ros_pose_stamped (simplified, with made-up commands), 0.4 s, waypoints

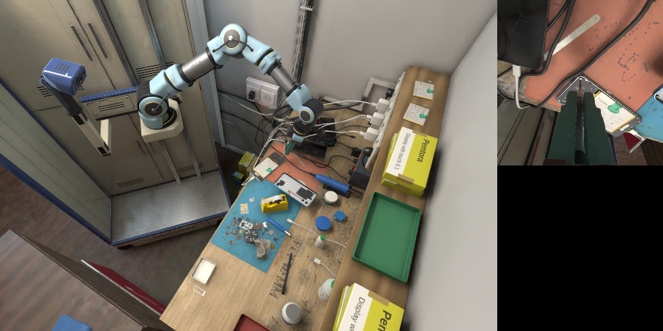R 647 -416 74, -22 11 -97, -47 -88 0, 7. Camera 317 -1052 970, 14 56 -82, 96 -28 -3
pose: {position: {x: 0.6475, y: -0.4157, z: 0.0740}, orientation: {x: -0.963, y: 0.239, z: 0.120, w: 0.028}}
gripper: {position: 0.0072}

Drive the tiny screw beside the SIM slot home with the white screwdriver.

pose: {position: {x: 0.6449, y: -0.4179, z: 0.0710}, orientation: {x: -0.901, y: 0.417, z: 0.114, w: 0.046}}
gripper: {position: 0.0000}
